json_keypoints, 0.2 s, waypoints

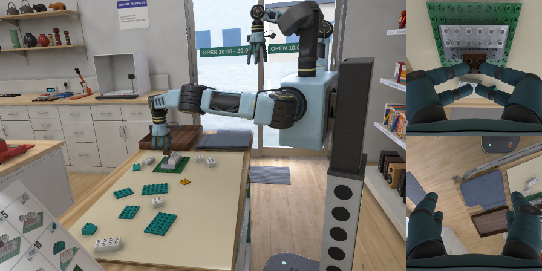R 359 -310 426, 0 0 -100, 0 100 0, 112, tips 19 -66 131, 19 66 131, -19 66 131, -19 -66 131. L 610 175 78, 0 1 -100, -36 93 1, 12, tips 19 14 109, 19 -14 109, -19 -9 107, -19 9 107. Base. Camera -171 1039 518, 52 -80 -31, -85 -53 -6
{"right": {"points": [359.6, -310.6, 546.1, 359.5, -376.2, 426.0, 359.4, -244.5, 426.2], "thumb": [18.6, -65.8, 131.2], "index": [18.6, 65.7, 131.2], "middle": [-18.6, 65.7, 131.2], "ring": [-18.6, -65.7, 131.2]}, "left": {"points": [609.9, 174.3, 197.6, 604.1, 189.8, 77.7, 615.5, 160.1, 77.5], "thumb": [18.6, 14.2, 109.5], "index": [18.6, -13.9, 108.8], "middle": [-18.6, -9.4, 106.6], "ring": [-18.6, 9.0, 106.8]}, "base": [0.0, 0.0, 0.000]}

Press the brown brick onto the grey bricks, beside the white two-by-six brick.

{"left": {"points": [610.4, 171.1, 190.9, 606.1, 183.6, 71.2, 613.3, 164.9, 70.7], "thumb": [18.6, 11.2, 107.5], "index": [18.6, -9.0, 105.9], "middle": [-18.6, -9.0, 106.5], "ring": [-18.6, 8.8, 106.5]}}
